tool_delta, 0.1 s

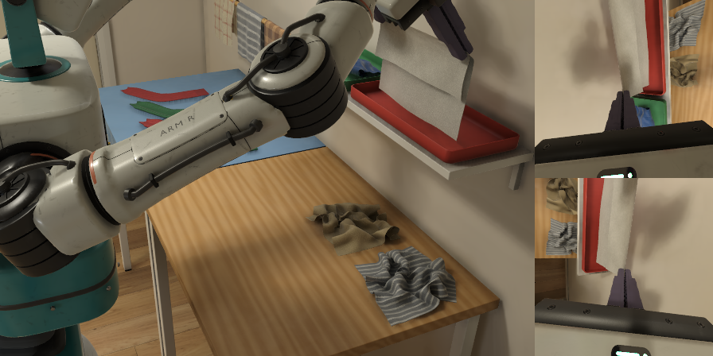R 296 286 897, 58 76 29, 70 -65 29, 2. L 208 287 1103, 61 76 21, -70 65 -30, 2. Base. Camera 1554, 0 50 87, 100 0 0

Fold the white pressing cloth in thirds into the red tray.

R500495510500500500503 L499505510500500500498 B500500500
